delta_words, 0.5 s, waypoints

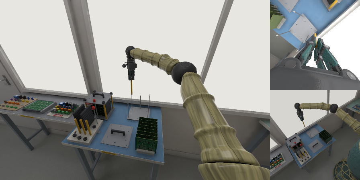R -34 348 869, 0 100 -1, -35 1 94, 7. Base. Camera 1553, 0 48 88, 100 0 0

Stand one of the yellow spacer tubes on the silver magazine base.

R down 107 near 1 tipaway 0 close 7 B500500500
